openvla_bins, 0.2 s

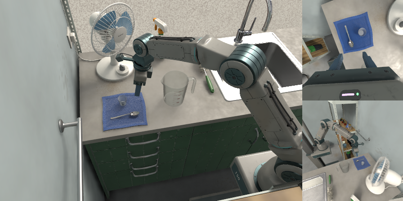R -57 -57 1029, -16 62 77, 2 -77 63, 62. Camera 948, 0 -64 -77

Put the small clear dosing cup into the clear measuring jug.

108 131 159 129 129 134 144
